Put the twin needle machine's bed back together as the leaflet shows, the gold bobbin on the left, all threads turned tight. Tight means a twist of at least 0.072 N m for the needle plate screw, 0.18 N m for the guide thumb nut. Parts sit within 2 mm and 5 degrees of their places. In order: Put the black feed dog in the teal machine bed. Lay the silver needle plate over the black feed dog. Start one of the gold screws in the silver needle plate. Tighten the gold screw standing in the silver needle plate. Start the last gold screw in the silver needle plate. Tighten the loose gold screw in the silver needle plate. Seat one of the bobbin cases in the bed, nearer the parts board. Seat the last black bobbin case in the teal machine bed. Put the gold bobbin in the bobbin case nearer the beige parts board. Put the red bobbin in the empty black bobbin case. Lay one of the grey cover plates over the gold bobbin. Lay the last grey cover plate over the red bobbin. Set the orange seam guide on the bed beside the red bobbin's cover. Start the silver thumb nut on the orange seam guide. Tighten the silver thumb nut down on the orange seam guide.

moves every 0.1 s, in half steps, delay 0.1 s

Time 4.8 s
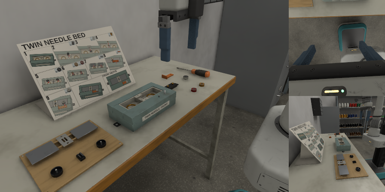C529 R522537370500600500565500576110e612455364

hold
B504500500
B514500500
B526500500
B534500500
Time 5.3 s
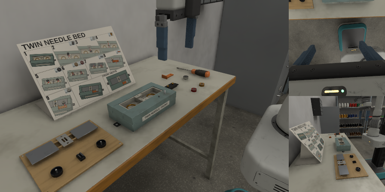C529 R518537373500600500565500576110e607455368

B536500500
B533500500
B524500500
B512500500
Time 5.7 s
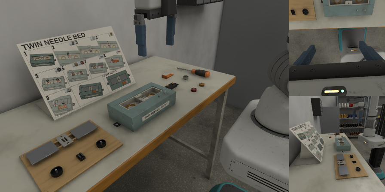C529 R507537383500600500565500576110e597455377

hold
hold
hold
R489510494
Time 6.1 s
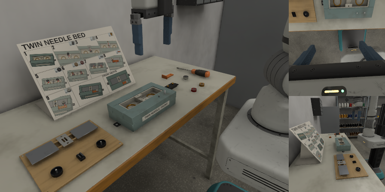C529 R507537383500600500565500576110e596455377

R480520486
R460534476500502500500
R447544470500502500460
R436554464500502500460
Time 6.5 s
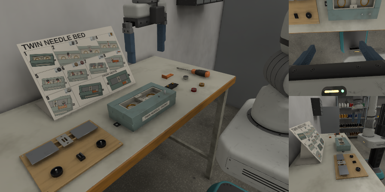C529 R499544378500600500565500576110e587456377

R430562458500502500460
R427564458499502501460
R426564456499502501460
R427562458500502500460
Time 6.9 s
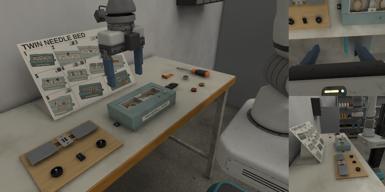C529 R484557369500600500566500575079e568461375

R427564458501502501460
R427566458500502503460
R429566459499502501467
R430568460
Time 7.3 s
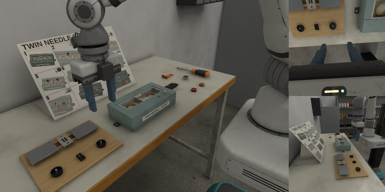C529 R468571360500600500568500574043e549470370

R434572462
R443576465
R452578470500502503500
R467570481
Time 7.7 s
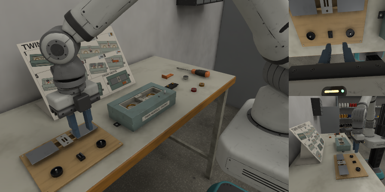C529 R455588352500600500568500573028e534482366

R482558489500502500500
R493538495
R497522497
R500508500
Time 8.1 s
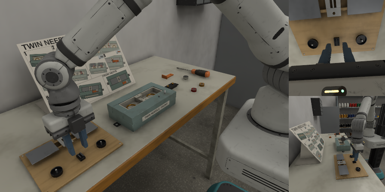C529 R453597351500600500569499573028e529487364

hold
hold
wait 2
R500514500
R500528500
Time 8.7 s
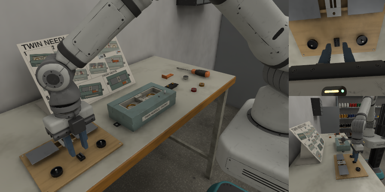C529 R453598351500600500569500573028e528488364

R501530501
R501520501
R500510500
hold
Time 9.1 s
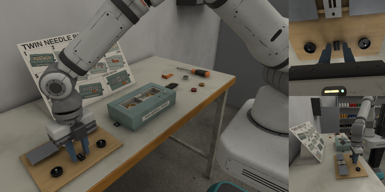C529 R453603351500600500569500573028e526490364

hold
R501498501499500501472
hold
R500500500500500500500
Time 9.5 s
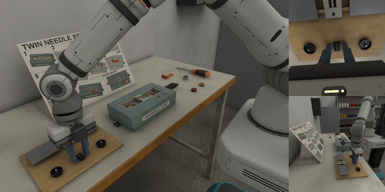C529 R453603351500600500569500573028e527490364

hold
hold
hold
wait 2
R501486501
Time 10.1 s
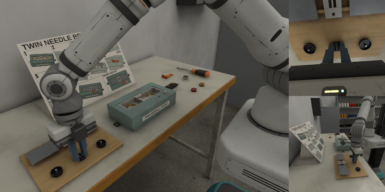C529 R453603351500600500569500573015e526490364

R503468503
R509446513
R520432528
R534432550
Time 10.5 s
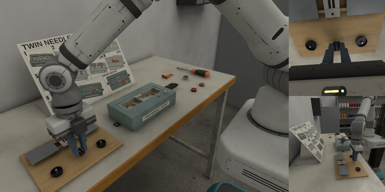C529 R454595353500600500569500573015e532484366

R546444569
R554460578
R559474584
R560484589
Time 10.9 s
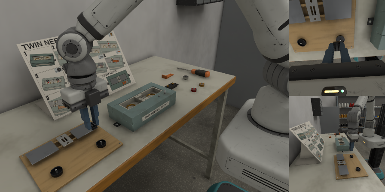C529 R464584368499600499569501573015e543474374

R560492589
R559496587
R560498589
R560500589
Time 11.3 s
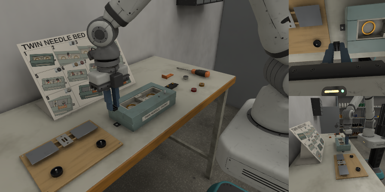C529 R477583387500600499569501573015e552468382

R560500589
R559500587
R556502581
R544514565
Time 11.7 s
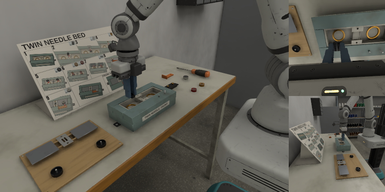C529 R490583406500600499569501573015e560465389

R530524543
R514524522
R505518506
hold
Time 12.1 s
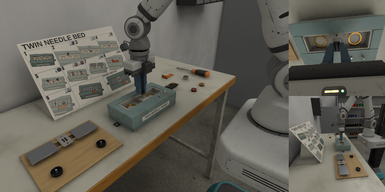C529 R495587414500600500569500573015e559466392

R500502500
hold
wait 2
R499508499
R499514499
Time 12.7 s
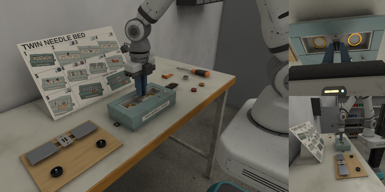C529 R496588414500600500569500573015e558466392

R499514501
R500508500
R500506500
R500506500
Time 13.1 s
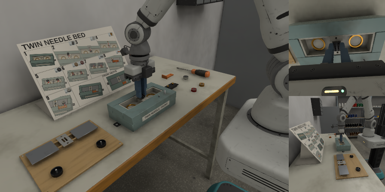C529 R495591414500600500569500573015e557467393

hold
hold
R500500500
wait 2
R500502500
R500506500
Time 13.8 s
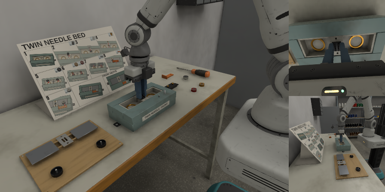C529 R495592414500600500569500573015e556467393

R500508500
R500508500
hold
hold
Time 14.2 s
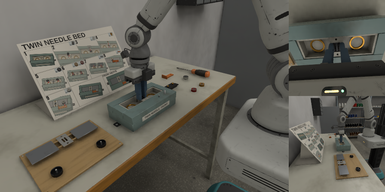C529 R495593414500600500569500573015e556468393

R500502500500500500510
R500502500500500500506
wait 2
R501498499
R501484499
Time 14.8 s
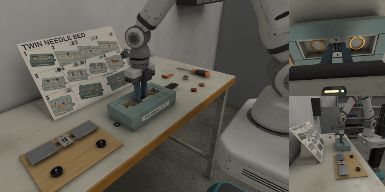C529 R495594414500600500569500573021e555468393

R497470497
R480464486
R458466468
R436478450
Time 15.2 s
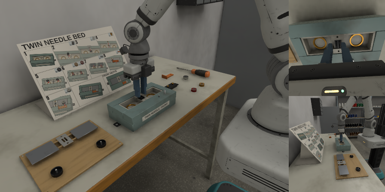C529 R492587412500600500569500573021e557466390

R423492440500500500515
R417500437
R417502434
R417500434
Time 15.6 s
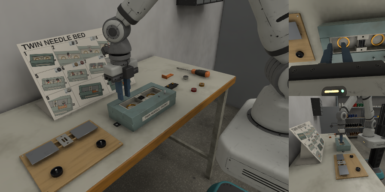C529 R476586399500600500569500573030e547472386

R416500436
R416500436
R417502434
R419506436
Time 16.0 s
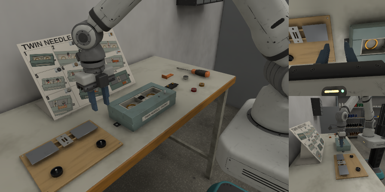C529 R458586385500600500569500573036e535480380

R420514437
R423524440
R431536446
R453544462
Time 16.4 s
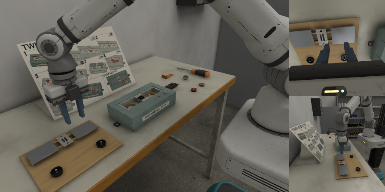C529 R441589372500600500569500573036e523493374

R473546479
R489534491
R497522497
hold
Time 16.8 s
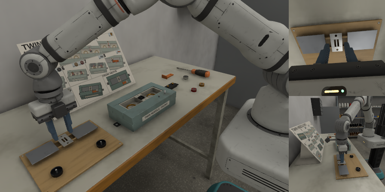C529 R436598367500600500569500573036e518499372

hold
hold
hold
hold
R500508500
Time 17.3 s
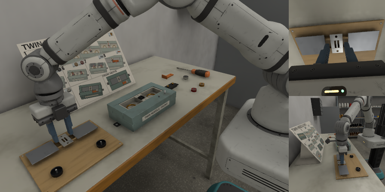C529 R436599367500600500569500573036e519499372

R500516500
R500516500
R500512500
hold
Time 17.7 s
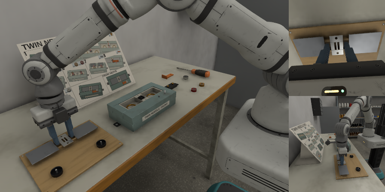C529 R435602367500600500569500573036e518500372

hold
R500500500500500500464
hold
hold
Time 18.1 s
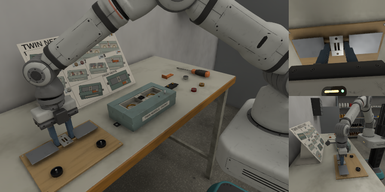C529 R435602367500600500569500573032e517500372

hold
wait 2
R501484501
R504468504
R518452514
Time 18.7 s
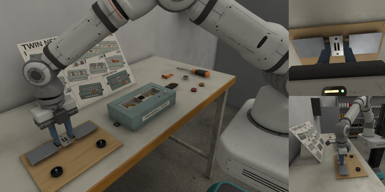C529 R435600368500600500569500573031e519499372

R533442525
R554444540
R569456554
R579472561
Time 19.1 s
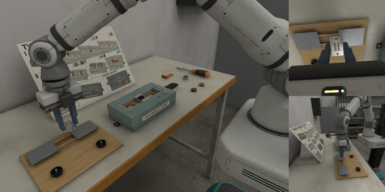C529 R444589374500600500569500573031e529486377

R580482563
R583490563
R583496563
R583498563
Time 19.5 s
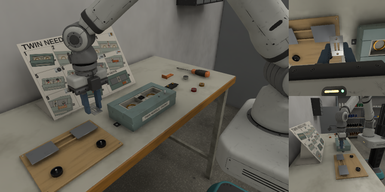C529 R462586388500600500569501573031e541476383

R583498563
R583498563
R581498564
R580500563
